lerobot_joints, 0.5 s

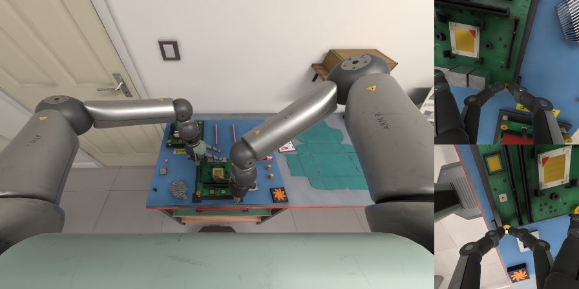R joints 98 13 -125 131 -62 -18 -150, 326 -83 63, 8 -2 -100, 99 -15 8, 4, tips 0 -12 144, 23 103 129, 0 10 145, -23 102 129. L joints 83 28 -101 100 -71 -8 78, 486 85 62, 1 -9 -100, -11 99 -9, 3, tips 0 10 144, 23 -102 130, 0 -10 146, -23 -103 129. Torso joints 773. Base. Head 0 54. Camera 126 1 690, 59 0 -81, 0 -100 0
{"right_j1.pos": 98.2, "right_j2.pos": 13.5, "right_j3.pos": -125.0, "right_j4.pos": 130.7, "right_j5.pos": -61.7, "right_j6.pos": -18.2, "right_j7.pos": -150.0, "right_grip.pos": 3, "right_thumb_x.pos": 0.0, "right_thumb_y.pos": -11.6, "right_thumb_z.pos": 144.4, "right_index_x.pos": 23.0, "right_index_y.pos": 102.6, "right_index_z.pos": 129.0, "right_middle_x.pos": 0.0, "right_middle_y.pos": 9.9, "right_middle_z.pos": 144.8, "right_ring_x.pos": -23.0, "right_ring_y.pos": 102.5, "right_ring_z.pos": 129.4, "left_j1.pos": 82.6, "left_j2.pos": 27.8, "left_j3.pos": -101.1, "left_j4.pos": 100.5, "left_j5.pos": -71.5, "left_j6.pos": -8.1, "left_j7.pos": 78.0, "left_grip.pos": 2, "left_thumb_x.pos": 0.0, "left_thumb_y.pos": 10.4, "left_thumb_z.pos": 143.9, "left_index_x.pos": 23.0, "left_index_y.pos": -102.2, "left_index_z.pos": 129.6, "left_middle_x.pos": 0.0, "left_middle_y.pos": -10.2, "left_middle_z.pos": 146.2, "left_ring_x.pos": -23.0, "left_ring_y.pos": -102.6, "left_ring_z.pos": 129.0, "t1.pos": 772.7, "forward.pos": 0.0, "left.pos": 0.0, "turn_left.pos": 0.0, "pan.pos": 0.0, "tilt.pos": 54.1}

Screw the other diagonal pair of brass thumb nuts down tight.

{"right_j1.pos": 93.1, "right_j2.pos": 14.6, "right_j3.pos": -120.0, "right_j4.pos": 125.9, "right_j5.pos": -68.0, "right_j6.pos": -13.2, "right_j7.pos": -89.4, "right_grip.pos": 5, "right_thumb_x.pos": 0.0, "right_thumb_y.pos": -12.1, "right_thumb_z.pos": 144.6, "right_index_x.pos": 23.0, "right_index_y.pos": 102.6, "right_index_z.pos": 128.9, "right_middle_x.pos": 0.0, "right_middle_y.pos": 11.5, "right_middle_z.pos": 148.5, "right_ring_x.pos": -23.0, "right_ring_y.pos": 102.8, "right_ring_z.pos": 129.1, "left_j1.pos": 88.5, "left_j2.pos": 22.4, "left_j3.pos": -110.2, "left_j4.pos": 93.9, "left_j5.pos": -68.1, "left_j6.pos": 3.3, "left_j7.pos": 14.1, "left_grip.pos": 5, "left_thumb_x.pos": 0.0, "left_thumb_y.pos": 12.9, "left_thumb_z.pos": 145.4, "left_index_x.pos": 23.0, "left_index_y.pos": -102.6, "left_index_z.pos": 129.5, "left_middle_x.pos": 0.0, "left_middle_y.pos": -9.9, "left_middle_z.pos": 146.4, "left_ring_x.pos": -23.0, "left_ring_y.pos": -102.8, "left_ring_z.pos": 129.1, "t1.pos": 774.0, "forward.pos": 0.0, "left.pos": 0.0, "turn_left.pos": 0.0, "pan.pos": -0.1, "tilt.pos": 54.1}
